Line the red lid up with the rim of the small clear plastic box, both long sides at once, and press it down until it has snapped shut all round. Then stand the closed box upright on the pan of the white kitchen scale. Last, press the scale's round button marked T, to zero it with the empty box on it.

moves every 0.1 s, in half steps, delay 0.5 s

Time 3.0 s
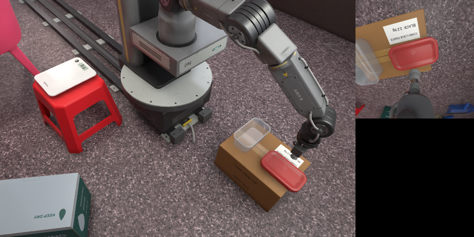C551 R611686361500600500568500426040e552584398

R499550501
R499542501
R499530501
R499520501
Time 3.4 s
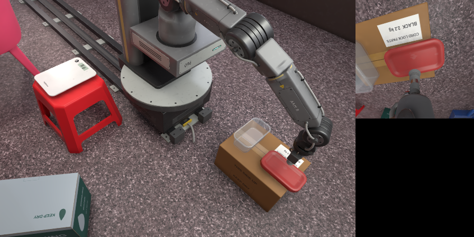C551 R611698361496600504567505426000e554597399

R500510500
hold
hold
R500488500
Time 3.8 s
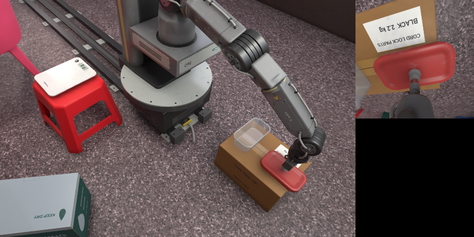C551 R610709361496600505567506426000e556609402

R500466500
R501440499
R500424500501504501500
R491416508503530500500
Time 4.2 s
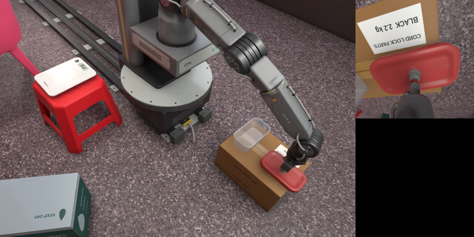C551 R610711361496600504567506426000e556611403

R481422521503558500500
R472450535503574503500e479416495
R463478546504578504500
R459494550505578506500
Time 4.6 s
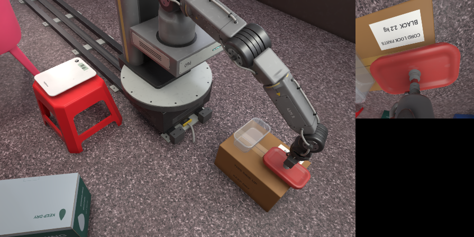C551 R611702361496600504567506426000e555603401

R462498550505580506500
R462500550505580506500
R460500548505578506500
R458500551505576509500
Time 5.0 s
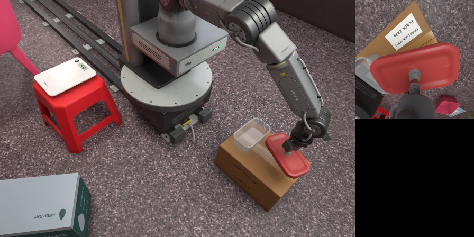C551 R606688367498600507528508404000e552583398

R456498553505572509500
R462498547504556507500
R471500536504536504500
R484500521503518503500
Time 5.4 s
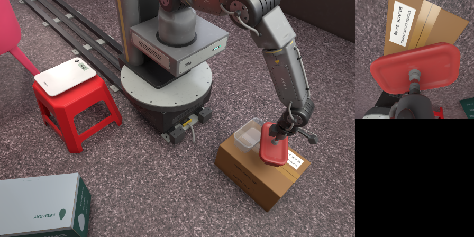C551 R597688378500599512467511406000e551571400

hold
hold
hold
R496508507500500497500
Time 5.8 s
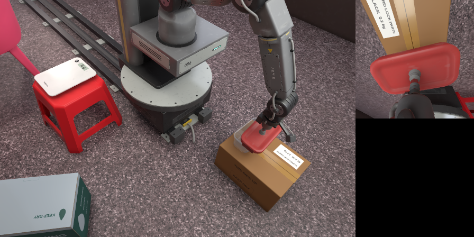C551 R588687389501599515427511432000e551563404

R491516517
R492518518499500499500
R494518514
R495516513
R497516511
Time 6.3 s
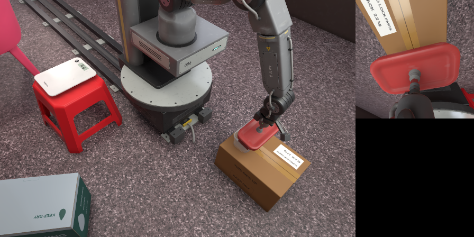C551 R587687391501599516424511436000e551562405

R500514508
R500512506
R501508507
R503504509
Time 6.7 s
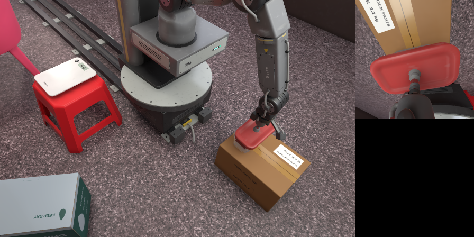C551 R585691394502599515424512436000e551563404

R503502509
R503502509499500501500
R503506509496498504500
R503510509491498508500
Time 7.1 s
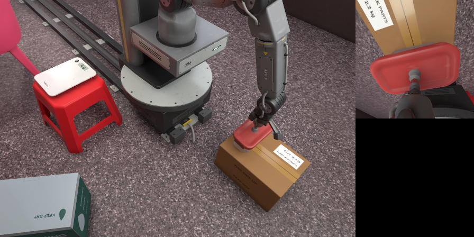C551 R585694396502599515424512436000e553565404

R503510509488498508500
R503510509487500507500
R500508506487500501500
R498506504489500497500
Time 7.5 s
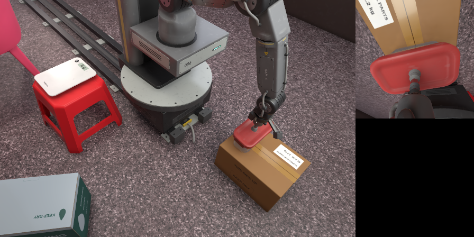C551 R585695398502599515424511436000e554565405

R498504504492500494500
R500504503494500494500
R499510501
R500518500
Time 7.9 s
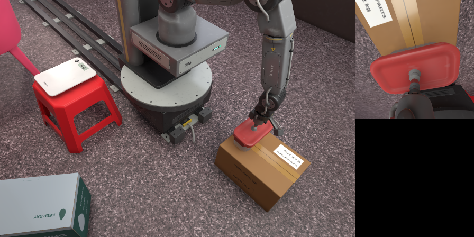C551 R586697400496600507424502435000e562566412

R500522500
R500528500
R499532501
R499532501
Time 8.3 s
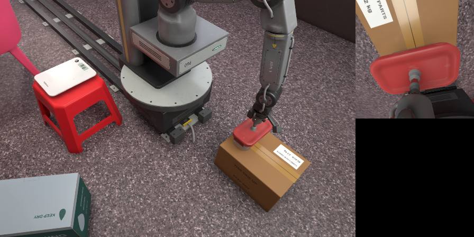C551 R585698401500600500424500435000e565565416

R499528501
hold
hold
R499516501
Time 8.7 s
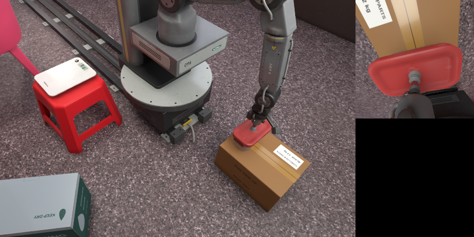C551 R586701401500600500424500435000e565568415

R499504501
R499492501
R499480501
R500464500
R500456500
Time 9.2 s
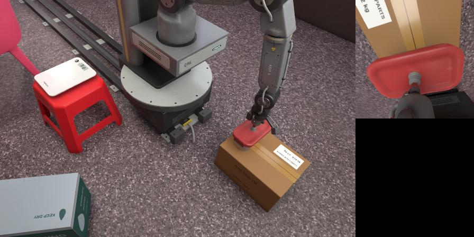C551 R586701401500600500424500435000e566568415

R500454500
R501458499
R500476500
R500492500
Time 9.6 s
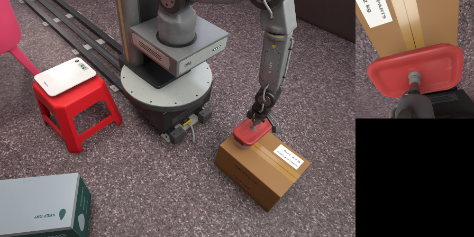C551 R585698401500600500424500435000e565566415

hold
hold
R482492487499502501500
R460484472499504501500
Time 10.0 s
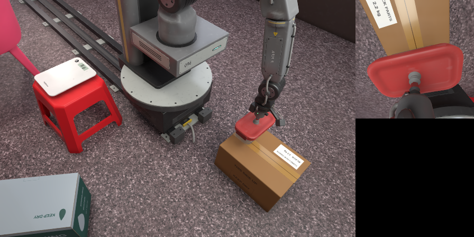C551 R585689401500600500424500435000e562557418

R443478460500508500500
R433472450500510500500
R418470443500514500500
R408468438500516500500
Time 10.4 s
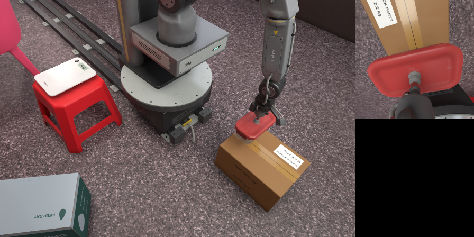C551 R585688401500600500424500435000e562557418

R401466439500518500500
R397466443500520500500
R394468446500522500500
R391470452500522500500
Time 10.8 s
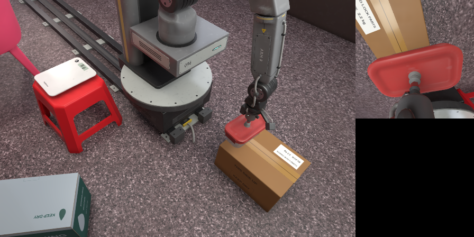C551 R571683391500600500420499440000e553552413

R385472460500524500500
R383472467500524500500
R383474476500526500500
R380476484501526501500
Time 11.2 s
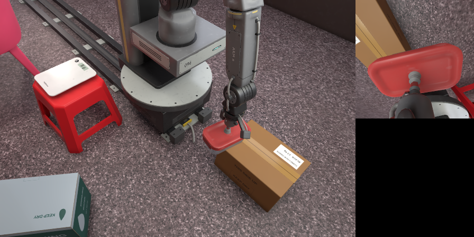C551 R549675377500600500412500453000e535545406

R379478491500526500500
R378480499499528501500
R378482508499528501500
R381482517500528500500
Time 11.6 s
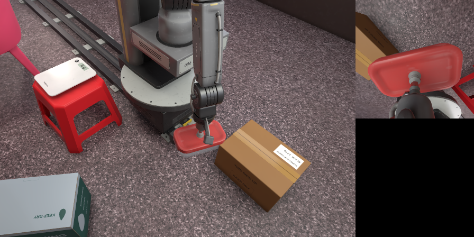C551 R523669369500600500405500470000e516540404

R380484525500528500500
R382486532501528501500
R386488542501528501500
R388488551500528500500
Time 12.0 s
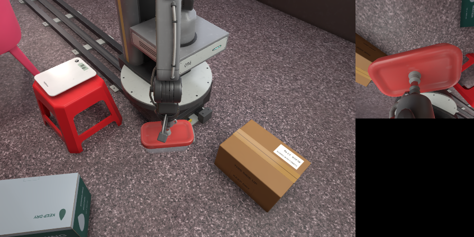C551 R496664368500600499400500491000e500537406

R392490558500528500500e437494541
R395494564500528500500
R400496572500526500500
R404496579501526501500
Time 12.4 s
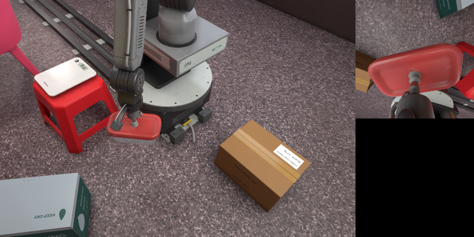C551 R469661374500600500401500513000e485535412

R411496584501526501500
R414498587500524500500
R415500591500522500500
R418500594500522500500
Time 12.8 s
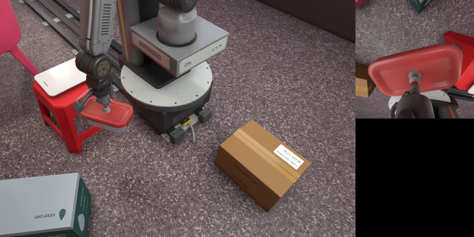C551 R445659388500600500406500534000e471533421

R422500595500522500500
R424500597500520503500
R425498598500518503500
R428498598500516500500
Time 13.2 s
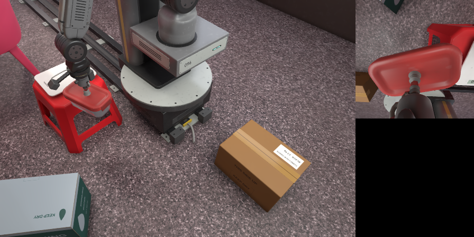C551 R425659407500600500414500551000e461533431

R434500596500514500500
R440500587500512500500
R447500575
R456500564
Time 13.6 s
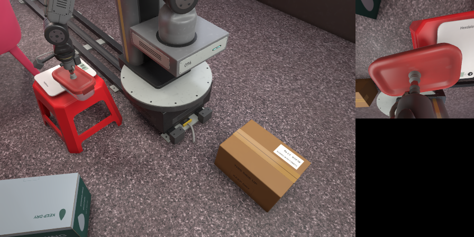C551 R407659429499600500423499564000e452535442

R466500549
R475498535
R488500519
R497500506
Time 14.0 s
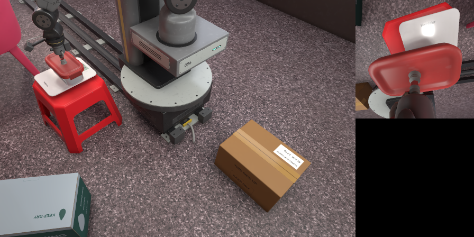C551 R393659449500600500430500572000e445538454

hold
R500498497500502500500
hold
R500500500
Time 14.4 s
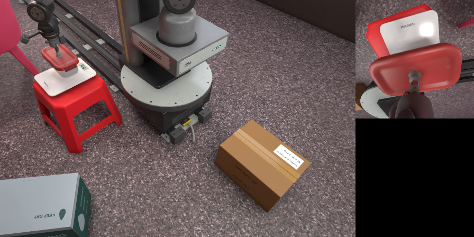C551 R386659459499600500430500572000e441541460

R499502499
R490508490
R482516478
R482524478
R486528485
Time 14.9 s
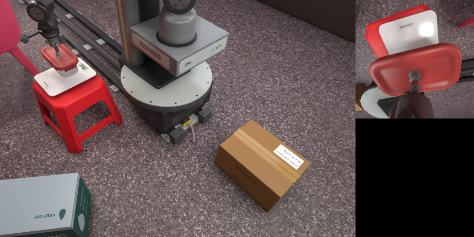C551 R386659459499600500431500572000e441541461

R492526491
R496522496
R500518500
R500514500500500500530
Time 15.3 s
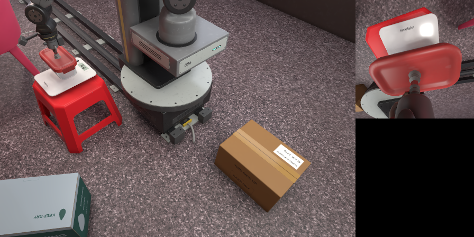C551 R384661457500600500431500572000e439544459

hold
hold
hold
hold
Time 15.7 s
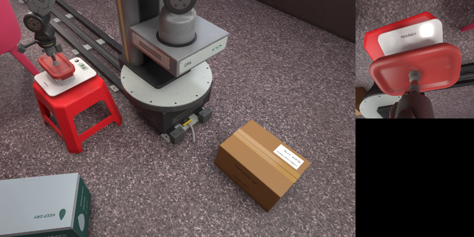C551 R382667454500600500431500572000e436549458

hold
hold
hold
hold
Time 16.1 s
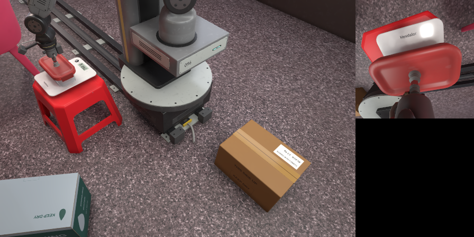C551 R382668454499600500431500572000e435549458

hold
hold
hold
hold
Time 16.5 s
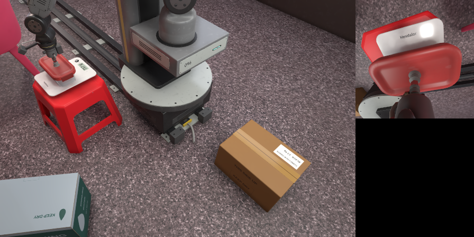C551 R382668454499600500431500572040e435549458

Re500502492
Re502502482
R500494500
R501478501
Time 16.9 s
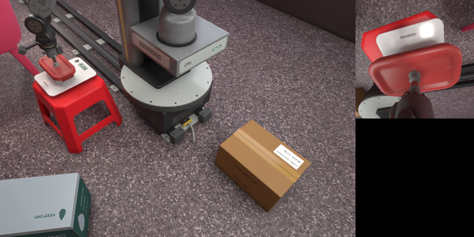C551 R382668454499600500431500572040e435550458

R505466511
R509462524
R513470543
R521482560e515478524
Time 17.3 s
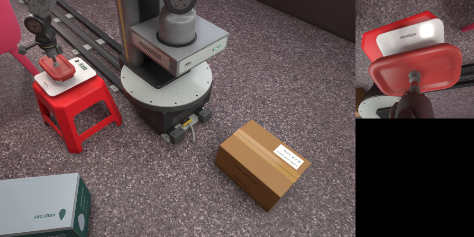C551 R382668454499600500431500572040e436550456

R525492573e512482527
R529496580
R529510580
R526532571e489514535
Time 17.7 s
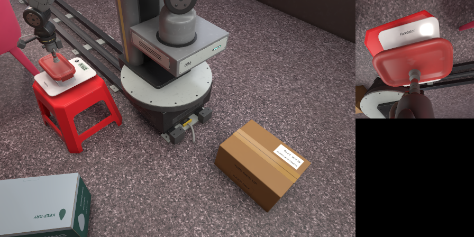C551 R383662457499600500431500572040e439545457

R517552550e476532512
R508568523501500499500e465546498
R503570506e466548499
R500560500e473544504
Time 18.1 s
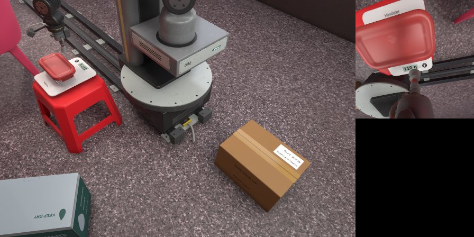C551 R388659473499600500431500572040e441540464

R500550500
R500542500
R500532500e486526497
R500522500e490520490
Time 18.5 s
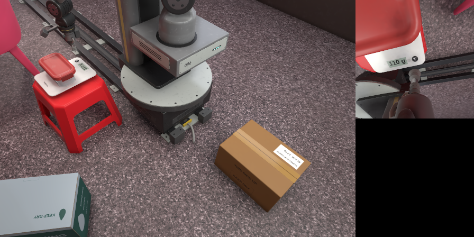C551 R392670484500600500431500572040e437547468

R499514499e494512494
Re496506498
hold
hold
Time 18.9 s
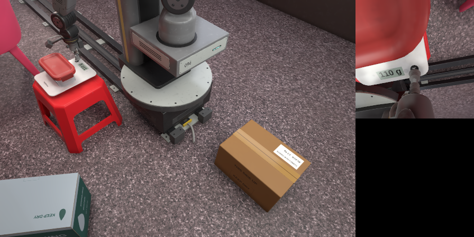C551 R392682484500600500431500572040e432556469

R501500499
R501486499
R500468500
R500450500
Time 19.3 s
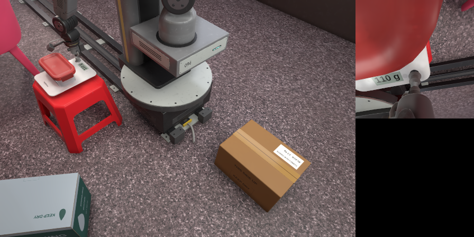C551 R392684484500600500431500572040e430558468

R503442503
R507436507
R511432509
R512432513
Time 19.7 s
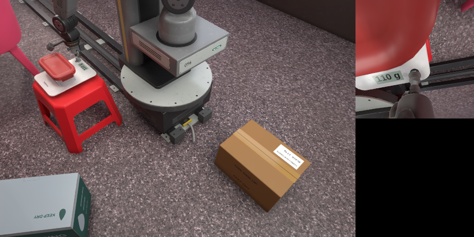C551 R392683484500600500431500572040e431557468

R516434517
R519438518
R519446518
R517454515
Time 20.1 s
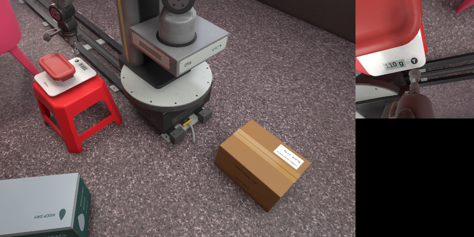C551 R393671485500600500431500572040e436547467

R512460513
R510468510
R508476509e514488492
R504488504e507496490
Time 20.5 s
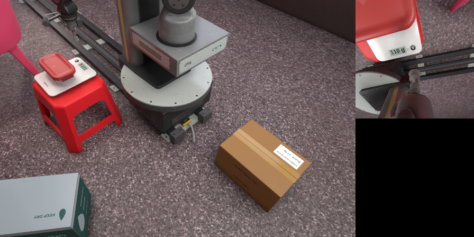C551 R397656488500600500431500572040e445536467

hold
hold
hold
hold
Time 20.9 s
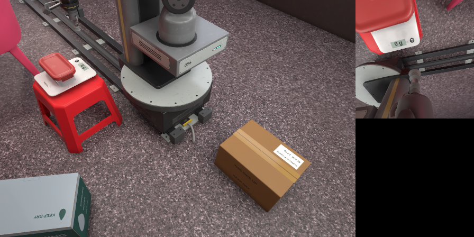C551 R400647491500600500431500572040e451530468

hold
hold
hold
hold
